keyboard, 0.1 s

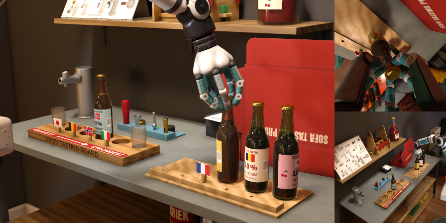R 147 288 1241, 34 94 -6, 52 -24 -82, 23, tips 0 -19 146, 17 -6 146, 12 16 146, -12 15 147, -19 -6 146. Camera 510, -1 24 97, 100 2 0

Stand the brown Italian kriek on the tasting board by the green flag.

> a2 r11 w2 q1 x15 middle 1 1 1
